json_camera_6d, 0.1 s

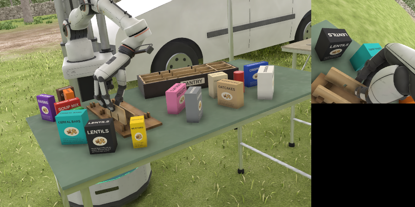R -158 6 1190, 5 95 31, -86 20 -46, 0, tips 21 55 176, 34 76 178, 9 78 177, -14 59 81, -31 59 73. Base. Camera 491, -12 -93 -34
{"arm": {"position": [-0.158, 0.006, 1.190], "rotation": [0.502, 0.240, -0.831, -0.863, 0.198, -0.464], "gripper": 0.000, "thumb": [0.021, 0.055, 0.176], "index": [0.034, 0.076, 0.178], "middle": [0.009, 0.078, 0.177], "ring": [-0.014, 0.059, 0.081], "little": [-0.031, 0.059, 0.073]}, "base": [0.000, 0.000, 0.000]}

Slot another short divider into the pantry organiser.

{"arm": {"position": [-0.155, -0.037, 1.185], "rotation": [0.548, 0.232, -0.804, -0.835, 0.214, -0.507], "gripper": 0.000, "thumb": [0.023, 0.075, 0.170], "index": [0.031, 0.065, 0.174], "middle": [0.008, 0.071, 0.174], "ring": [-0.014, 0.060, 0.079], "little": [-0.031, 0.060, 0.072]}, "base": [0.000, 0.000, 0.000]}
